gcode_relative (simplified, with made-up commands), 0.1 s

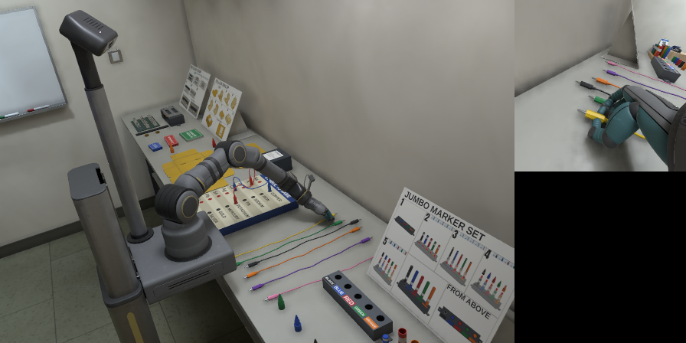R 619 84 7, 54 0 -84, 0 -100 0, 3, tips 15 27 90, 15 48 92, 5 37 54. Base. Camera -114 -1189 981, 31 84 -45, 90 -41 -14

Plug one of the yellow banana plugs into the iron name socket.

G91 G1 X0.2 Y-0.1 Z15.5 A-0.5 B-0.5 C1.0 S0.0
